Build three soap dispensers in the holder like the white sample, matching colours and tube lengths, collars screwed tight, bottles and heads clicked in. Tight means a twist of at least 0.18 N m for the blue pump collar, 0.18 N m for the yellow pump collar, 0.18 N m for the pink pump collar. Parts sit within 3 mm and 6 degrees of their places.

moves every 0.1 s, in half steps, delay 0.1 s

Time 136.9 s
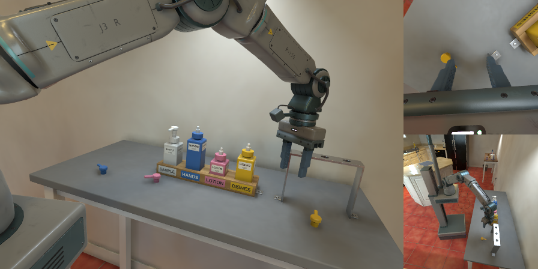C515 R570561393500600500438500578050e499477352

R557568458501432498500
R538564472501452498500
R521552486500476500500
R509540495500492500500
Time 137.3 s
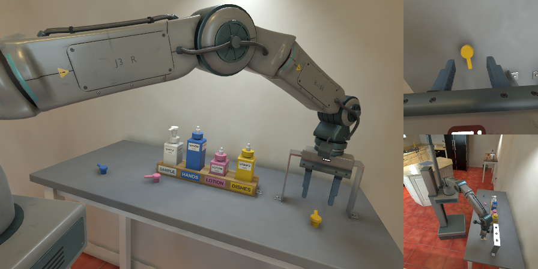C515 R582575385500600500410500544050e506492348

R501520498
R498504499
hold
hold
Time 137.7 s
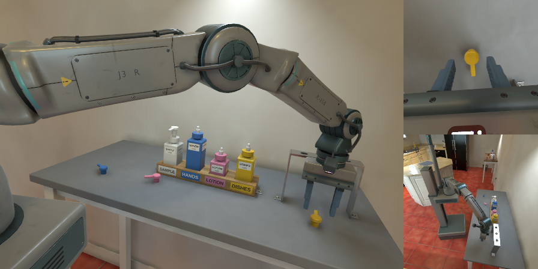C515 R582579384500600500410500543050e507493348

R499520502500500500497
R499540502
R499544502
R500530500
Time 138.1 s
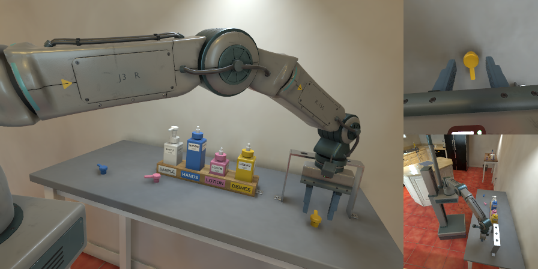C515 R582585385500600500410500543047e507497349

R498514499
hold
R500500500
hold
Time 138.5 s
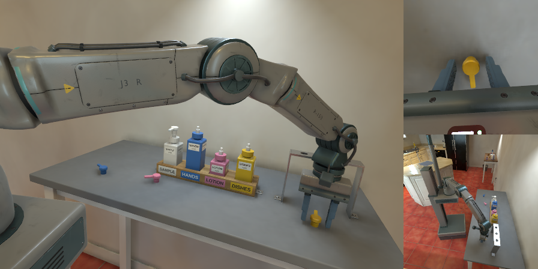C515 R582588384500600500410500543047e508498349

R500500500500498500468
hold
hold
hold
R499494502
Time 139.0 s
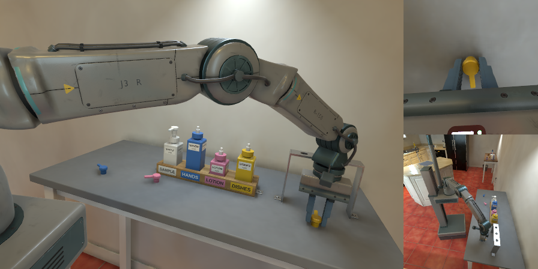C515 R582588384500600500409500542025e508498349

R499470502
R497442503
R494414508
R486398514500506500500
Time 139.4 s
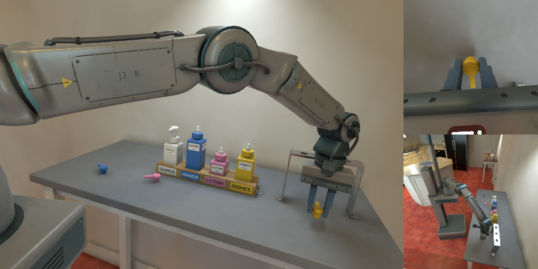C515 R581577385500600500409500542025e506491348

R480400522500538500500
R476416527499572502500
R472432531499592502500
R468442536499600502500
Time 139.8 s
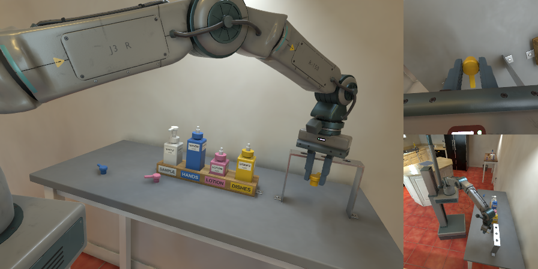C515 R576558391500600500437500578025e500479352

R463452540498604499500e470464525
R460460543498604499500e467466528
R457468547500602500500
R454476550500602500500
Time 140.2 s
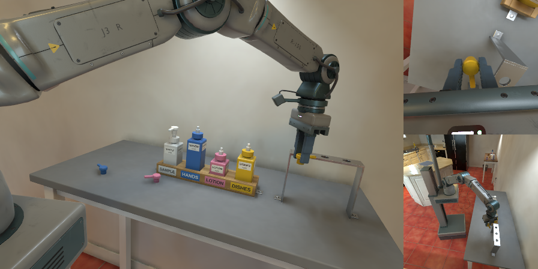C515 R568548400500600500509500600025e492471358

R453484552499604502500
R452486554500604500500
R452490554498602499500
R452490554498602499500
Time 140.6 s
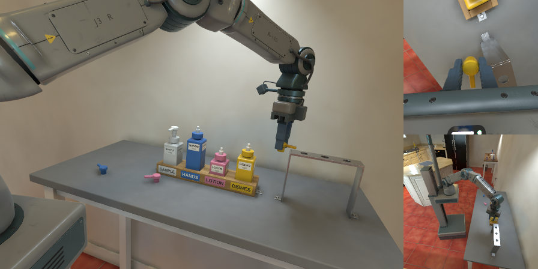C515 R557545412500600500576500565025e484468367

R452490554498604499500
R453490552500602500500
R457492547500592500500
R462496541500580500500
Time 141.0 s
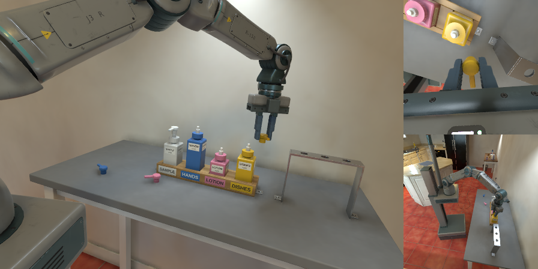C515 R547544423500600500600500497025e475467375

R472506531500560500500
R480510522500540500500
R491508511500520500500
R497504503
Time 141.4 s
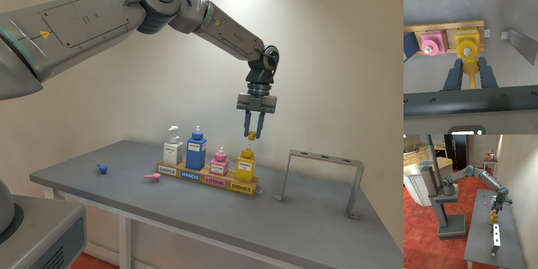C515 R542545428500600500594500465025e471468379

hold
hold
R496506505
R494514511
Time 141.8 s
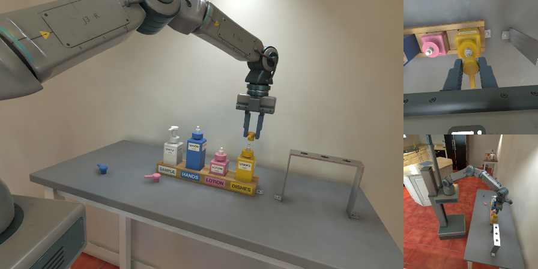C515 R542545429500600500594500465025e471468379

R495518509
R499516502
R501512498
R500510500
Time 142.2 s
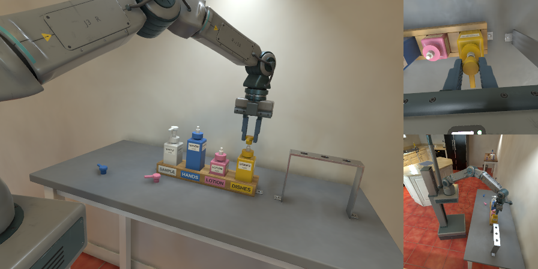C515 R541549430500600500594500465025e472470380

R500512500
R500518500
R498522499
R498522499
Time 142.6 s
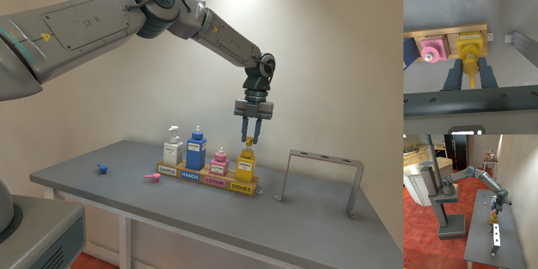C515 R541550430501600501594500465025e472470380

R498526499
R498530499
R498532499
R498530499
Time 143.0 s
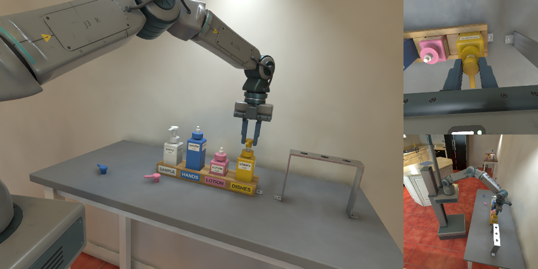C515 R541551430501600501594499465025e472471381

R498532499
R498530499
R498524499
R498516499
R498512499
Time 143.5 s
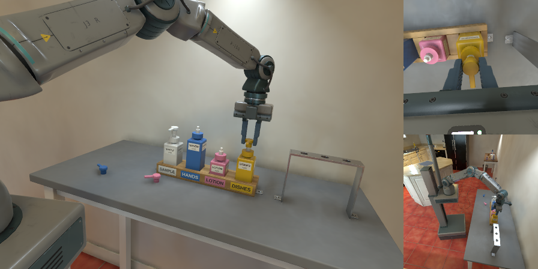C515 R541551430501600501594499465025e471471381

R498508499
hold
hold
R498504499499500502522
R498496499
